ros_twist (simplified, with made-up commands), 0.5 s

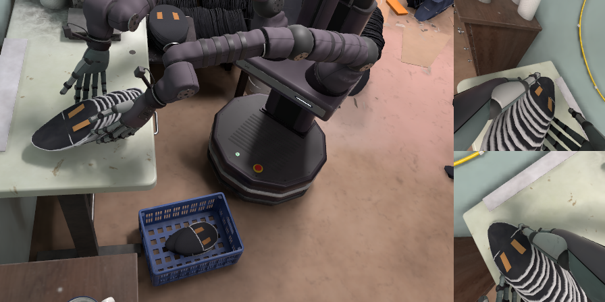R 806 -305 891, 50 64 -59, -7 -65 -76, 24, tips 77 99 97, 32 135 130, 6 142 140, -21 134 133, -47 113 114. L 785 -266 890, -1 -89 -46, -79 -28 55, 23, tips 77 -100 97, 34 -128 134, 4 -148 136, -22 -135 132, -47 -112 115. Camera 1282 322 1739, -56 -23 -80, -58 80 17

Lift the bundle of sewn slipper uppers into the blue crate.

right_twist: {linear: {x: 0.000, y: 0.000, z: 0.000}, angular: {x: 0.00, y: 0.00, z: 0.00}}
right_gripper: {position: 0.006}
right_thumb: {thumb_x: 0.000, thumb_y: 0.000, thumb_z: 0.000}
right_index: {index_x: 0.001, index_y: -0.004, index_z: 0.001}
right_middle: {middle_x: 0.000, middle_y: 0.000, middle_z: 0.000}
right_ring: {ring_x: 0.001, ring_y: -0.003, ring_z: 0.001}
right_little: {little_x: 0.000, little_y: 0.000, little_z: 0.000}
left_twist: {linear: {x: 0.000, y: 0.000, z: 0.000}, angular: {x: 0.00, y: 0.00, z: 0.00}}
left_gripper: {position: 0.006}
left_thumb: {thumb_x: 0.000, thumb_y: 0.000, thumb_z: 0.000}
left_index: {index_x: -0.003, index_y: -0.011, index_z: -0.004}
left_middle: {middle_x: 0.003, middle_y: 0.012, middle_z: 0.003}
left_ring: {ring_x: 0.002, ring_y: 0.002, ring_z: 0.001}
left_little: {little_x: 0.002, little_y: 0.001, little_z: 0.000}
